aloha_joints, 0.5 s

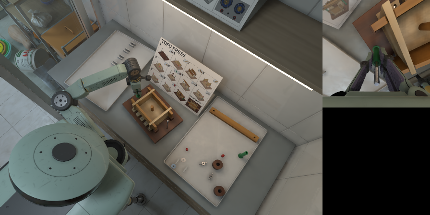R joints -89 102 77 115 74 96 13, 598 206 100, 0 0 -100, -67 -74 0, 16. Torso joints 615. Base. Camera 234 -267 1212, 31 24 -92, 63 -77 1
[-1.547, 1.776, 1.341, 2.014, 1.288, 1.682, 0.223, 0.13, 0.615, 0.000, 0.000, 0.000]

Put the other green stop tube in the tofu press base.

[-1.547, 1.776, 1.341, 2.014, 1.288, 1.682, 0.223, 0.23, 0.615, 0.000, 0.000, 0.000]
